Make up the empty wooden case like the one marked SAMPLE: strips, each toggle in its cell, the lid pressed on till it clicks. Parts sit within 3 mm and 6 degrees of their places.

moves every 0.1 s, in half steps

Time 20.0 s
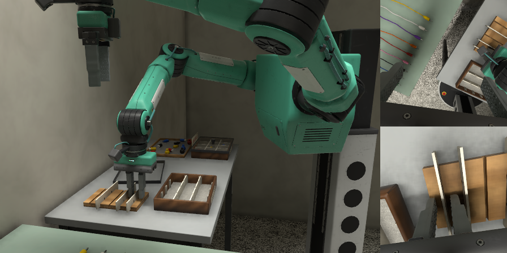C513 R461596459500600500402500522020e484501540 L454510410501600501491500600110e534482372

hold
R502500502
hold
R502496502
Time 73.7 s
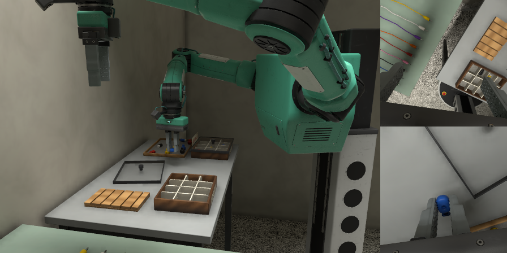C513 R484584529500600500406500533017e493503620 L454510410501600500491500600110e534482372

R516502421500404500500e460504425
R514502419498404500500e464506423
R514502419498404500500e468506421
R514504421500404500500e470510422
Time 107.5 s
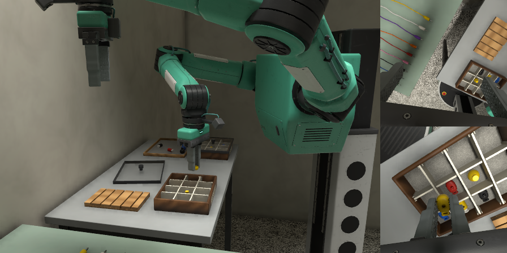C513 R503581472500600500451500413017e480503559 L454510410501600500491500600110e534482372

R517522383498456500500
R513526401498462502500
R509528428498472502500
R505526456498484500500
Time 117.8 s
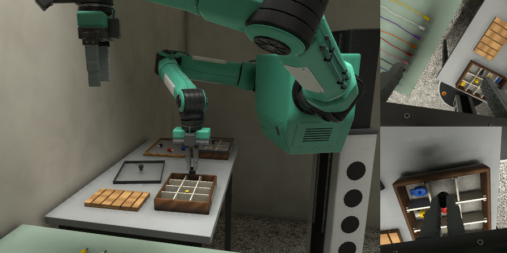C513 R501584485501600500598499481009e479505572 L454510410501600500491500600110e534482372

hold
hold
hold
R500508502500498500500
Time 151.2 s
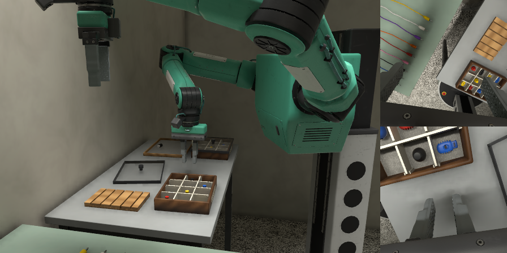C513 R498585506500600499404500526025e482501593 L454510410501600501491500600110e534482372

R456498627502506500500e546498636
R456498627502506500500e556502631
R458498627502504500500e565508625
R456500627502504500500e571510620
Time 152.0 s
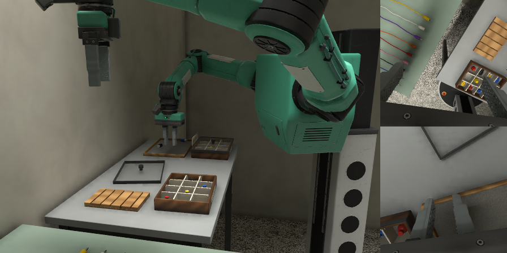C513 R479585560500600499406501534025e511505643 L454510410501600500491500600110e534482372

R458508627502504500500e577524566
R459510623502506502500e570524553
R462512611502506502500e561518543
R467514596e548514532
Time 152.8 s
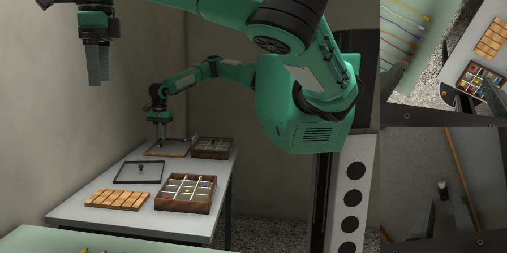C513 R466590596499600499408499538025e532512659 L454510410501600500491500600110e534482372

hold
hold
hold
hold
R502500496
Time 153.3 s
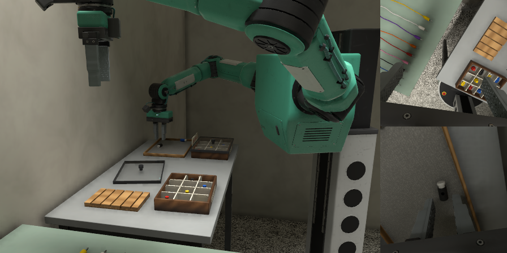C513 R466590596499600500408499538025e532512659 L454510410501600500491500600110e534482372

hold
hold
hold
R502512500500500498500
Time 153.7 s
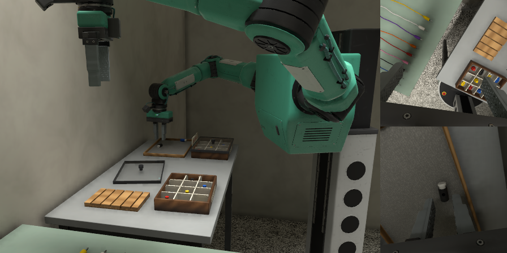C513 R466590596499600500408499538025e531512658 L454510410501600500491500600110e534482372

R502526500500500496500
R502534500
R502532500
R502524500
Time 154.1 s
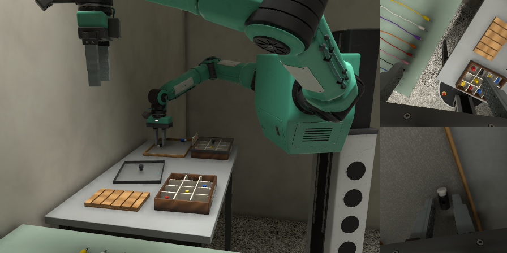C513 R466597596501600500408501538025e529513657 L454510410501600500491500600110e534482372

R502516500
hold
R502502500500500500475
hold
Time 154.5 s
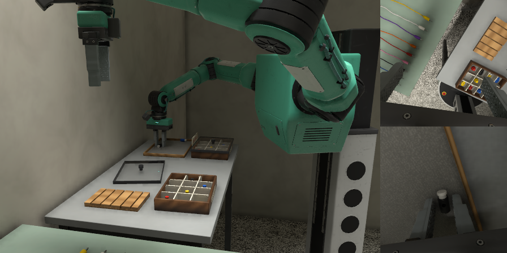C513 R466598596501600500408501538015e529514657 L454510410501600500491500600110e534482372

hold
hold
R502498500
R502488500
R502476498
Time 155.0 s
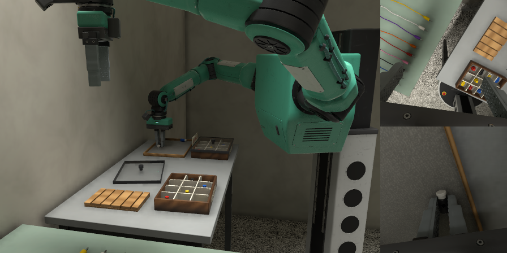C513 R466598596501600500408501538013e529514657 L454510410501600500491500600110e534482372

R502466498
R502462496500502500500e506486502
R507464482500506500500e498486498
R517470461500512500500e492486495
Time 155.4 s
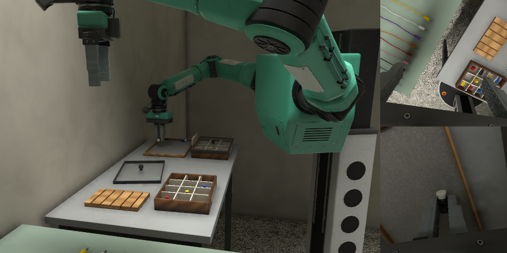C513 R466590594501600500408501540013e530512658 L454510410501600500491500600110e534482372

R529476436500522500500e475486484
R537480412500530500500e462480475
R544484395500536500500e448480466
R549488387500538500500e437478453
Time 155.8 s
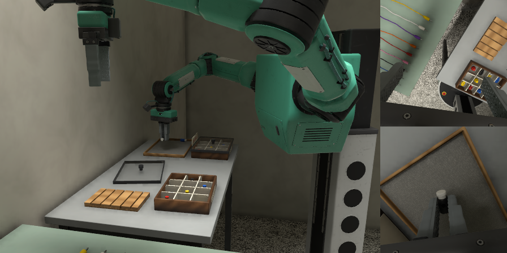C513 R473586577500600500418500558013e523508653 L454510410501600500491500600110e534482372

R549490383500540500500e430476445
R551492383498542500500e427478434
R551494383498542500500e424480422
R551496383498540500500e422480412
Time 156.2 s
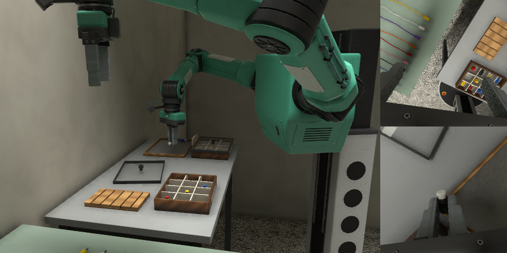C513 R484584553500600500439500579013e507503639 L454510410501600500491500600110e534482372

R551498383500540500500e423482404
R549498383500540500500e426484394
R551500383498542500500e432486385
R551502383498542500500
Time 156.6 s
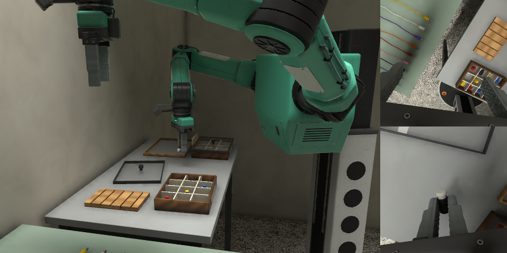C513 R494584528500600500465500594013e491499616 L454510410501600500491500600110e534482372

R551504383500540500500
R549504383500540500500
R549504383498542500500e466500367
R549506387498540500500e478498368
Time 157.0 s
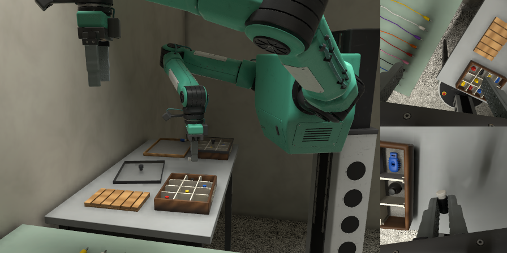C513 R505585503501600500494500600013e481499588 L454510410501600500491500600110e534482372

R546510399498536500500e487506381
R538512417500530502500
R527514440500522502500
R517514461498514500500
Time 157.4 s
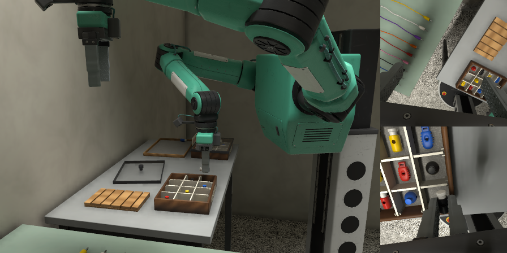C513 R513587485500600501516499599013e480500566 L454510410501600501491500600110e534482372

R509510483498506500500
hold
R502500500
hold
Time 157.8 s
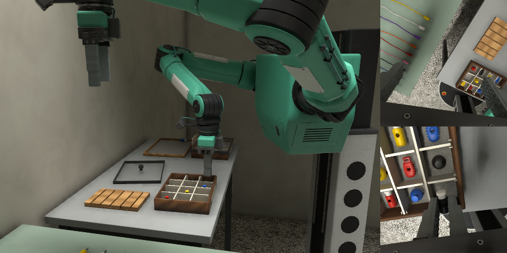C513 R514588482500600500519500598013e480501563 L454510410501600500491500600110e534482372

hold
R502508502500502500500
R500518502
R500528502
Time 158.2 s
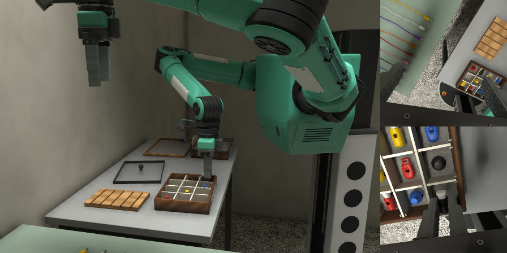C513 R513591483501600500520500598013e479502563 L454510410501600500491500600110e534482372

R502534502
R502532502
R502528502
R500520502
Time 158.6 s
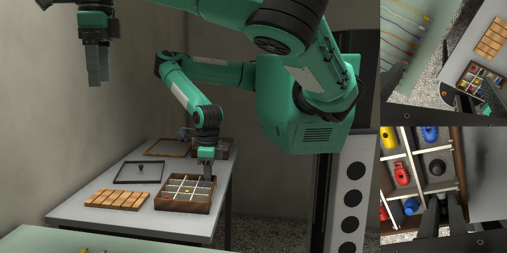C513 R514597483501600500519500598013e479506561 L454510410501600500491500600110e534482372

R502512500
R502504500
R502500502500500500510
R500500502500500500505
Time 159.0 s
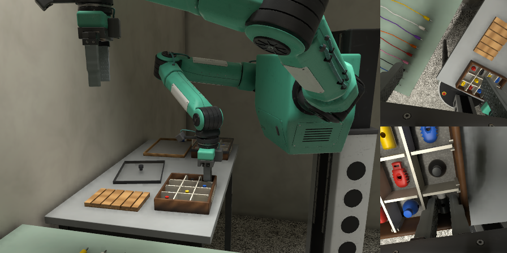C513 R514598483501600500520500598023e479507561 L454510410501600501491500600110e534482372

hold
hold
hold
hold
R502496502
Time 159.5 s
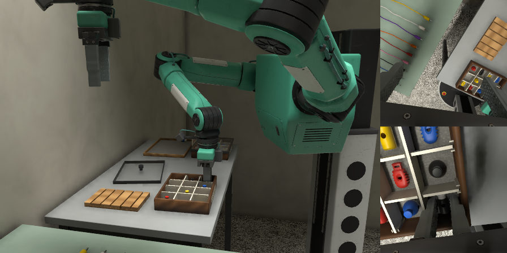C513 R513598483501600500520500598018e479507561 L454510410501600501491500600110e534482372

R502480500
R502462500
R502446502
R502440506
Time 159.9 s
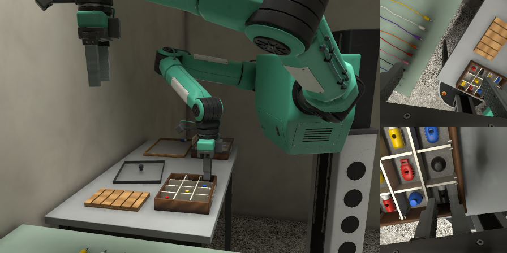C513 R513589483500600500520500598018e479503563 L454510410501600501491500600110e534482372

R501446518500496500500
R495458538500490500522
R491470568500480500500e507472573
R487476593500472500500
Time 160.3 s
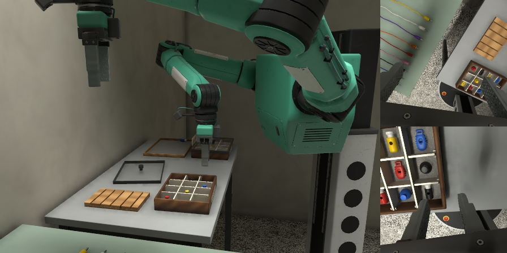C513 R512581493500600500509500600040e480497572 L454510410501600501491499600110e534482372

R484480613500468500500
R481484625500466500500
R482490629500464500500
R482492629502464500500
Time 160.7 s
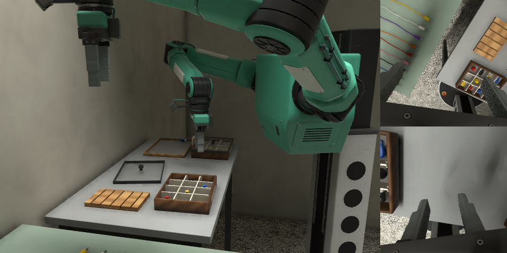C513 R508578519500600499484501599040e486496602 L454510410501600501491500600110e534482372

R480494627502462500500e565504645
R480498627502462500500e578510642
R482500629502464500500e590522635
R480500629502464500500e603528630
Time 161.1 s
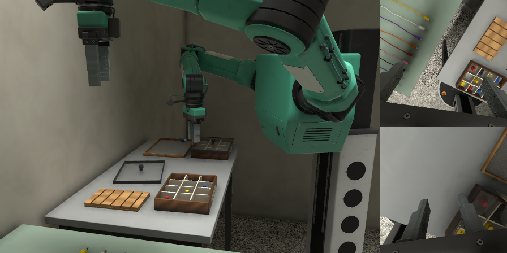C513 R503577545500600499458501591040e502499632 L454510410501600501491500600110e534482372

R480502629500464500500e617532621
R480506629500462500500
R482508629502462500500
R482510629502464500500
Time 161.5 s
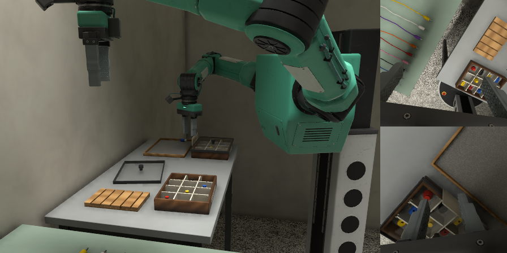C513 R499578572500600499435501576040e529507656 L454510410501600500491500600110e534482372

R480512627502464500500
R478514629502464500500
R480520627502464500500
R481524623502466500500
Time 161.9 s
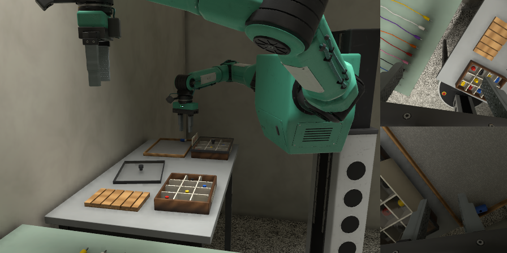C513 R495582599500600499417501556040e554518667 L454510410501600500491500600110e534482372

R484530609502468500500
R487534591502474500500
R491536564502482500500
R493532536502490500500
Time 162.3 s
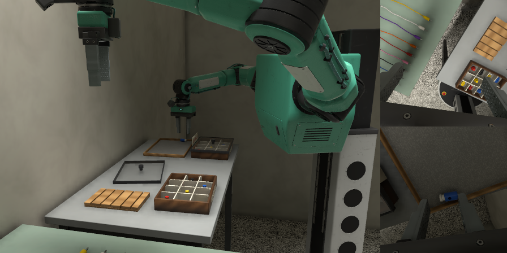C513 R492588615501600499409501541040e567523669 L454510410501600500491500600110e534482372

R497520514
R500506504
hold
hold
R502514500
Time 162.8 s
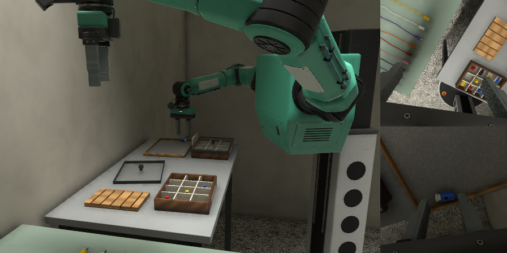C513 R492590616501600500408501540040e567523670 L454510410501600500491500600110e534482372

R500530500502500502500
R500536500
R500530500
R502522500
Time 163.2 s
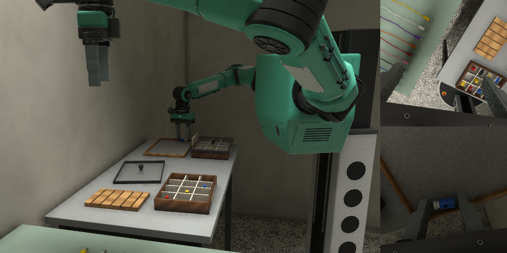C513 R491596616500600500408500540040e565523669 L454510410501600500491500600110e534482372

R502514500
R502506500
R502502500500500502487
hold
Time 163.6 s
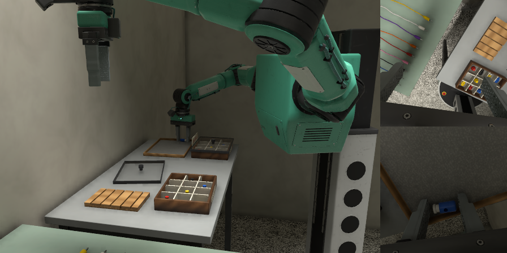C513 R491598616499600501408499540036e565523669 L454510410501600500491500600110e534482372

R502500498500500500500
R502500498500500500495
hold
hold
hold
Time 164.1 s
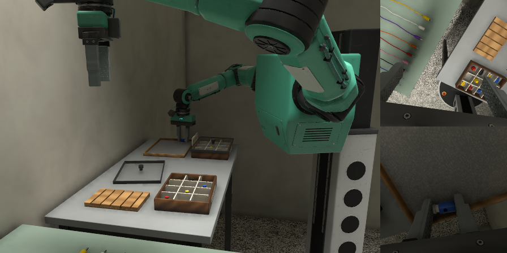C513 R491598616499600500408499540030e565523669 L454510410501600500491500600110e534482372

R499496492
R497492484
R498496480
R499502482
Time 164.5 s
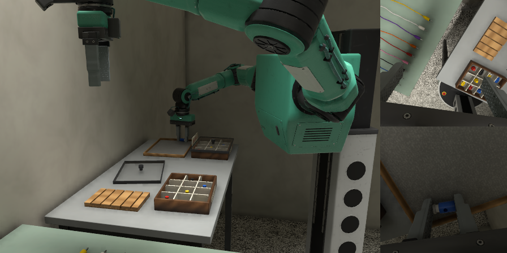C513 R491598614499600501409499540030e563523669 L454510410501600500491500600110e534482372

R501506488
hold
hold
R500500500500500500513
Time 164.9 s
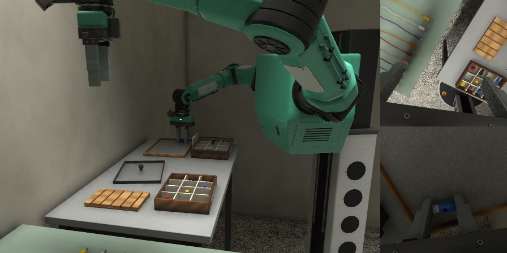C513 R491598612499600500408499540030e562522669 L454510410501600500491500600110e534482372

hold
hold
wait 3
R502498500
R502490500
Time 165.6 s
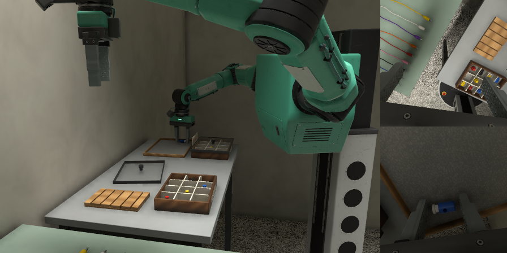C513 R490598612499600500408499540043e561522669 L454510410501600500491500600110e534482372

R502480500
R502472500
R502470500500496500500
R502472500500468500500
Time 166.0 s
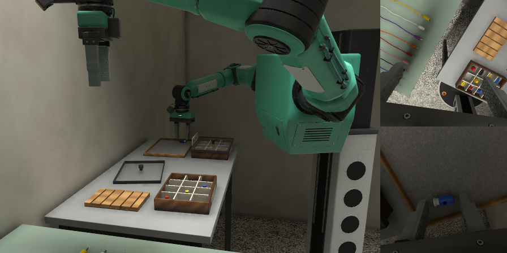C513 R491593612499600500408499539043e563522669 L454510410501600500491500600110e534482372

R502478500500438500481
R500486502500420500500
R500494504500414498500
R502496504500412498500
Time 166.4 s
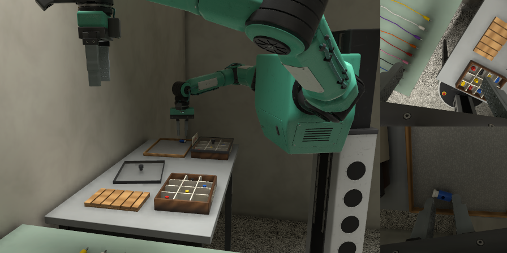C513 R490590613499600500401499487024e564522669 L454510410501600500491500600110e534482372

R502498502500412500500
R502498502500412500500
R502500504500412500500
R502504504502414500500
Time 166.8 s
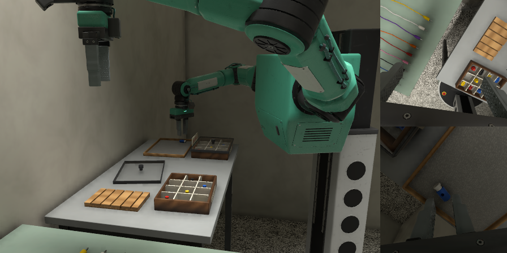C513 R490589613500600500429500430024e564522669 L454510410501600500491500600110e534482372

R502504502502422500500
R502502500500450500500
hold
hold
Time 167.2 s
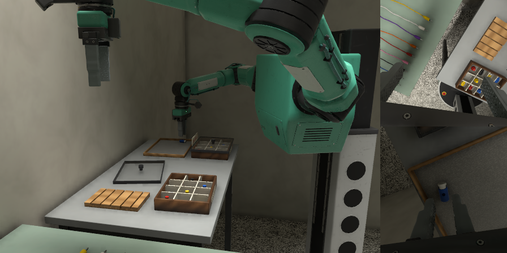C513 R490590614499600500460500408024e564523669 L454510410501600500491500600110e534482372

R500500500500500500500
hold
hold
R502512498
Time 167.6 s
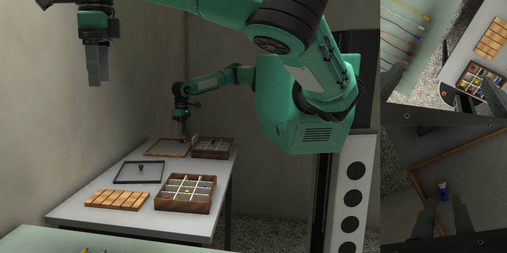C513 R490590614500600500460500408024e564522669 L454510410501600500491500600110e534482372

R502526498
R502534500
R502532500
R502524498
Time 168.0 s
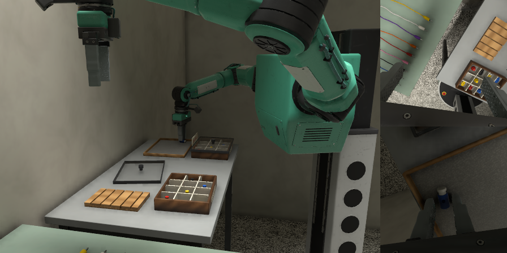C513 R490596614500600500460500408024e563523669 L454510410501600500491500600110e534482372

R502516500500500500500
hold
R502502500500500500476
hold
